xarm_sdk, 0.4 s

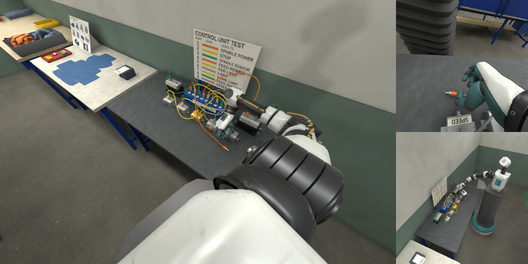R 253 -424 109, -41 2 -91, 17 98 -6, 13, tips 17 27 107, 17 67 108, 6 43 75, -10 40 66, -22 39 60. Base. Head -39 55. Camera 47 -52 730, 44 -36 -82, -63 -77 0
arm.set_servo_cartesian([253.2, -423.8, 109.1, -176.5, -23.8, 168.9])
arm.set_gripper_position(115)
arm.move_thumb(17.1, 27.2, 106.8)
arm.move_index(17.4, 67.2, 107.5)
arm.move_middle(6.3, 43.3, 74.8)
arm.move_ring(-10.0, 40.4, 66.4)
arm.move_little(-21.7, 39.4, 59.9)
base.move(0.0, 0.0, 0.0)
head.move(-39.3, 55.0)

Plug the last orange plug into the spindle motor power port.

arm.set_servo_cartesian([254.5, -421.6, 106.3, -176.8, -24.1, 173.6])
arm.move_thumb(17.0, 27.2, 106.8)
arm.move_index(17.7, 67.2, 107.3)
arm.move_middle(6.3, 43.3, 74.9)
arm.move_ring(-10.0, 40.4, 66.5)
arm.move_little(-21.5, 39.4, 60.0)
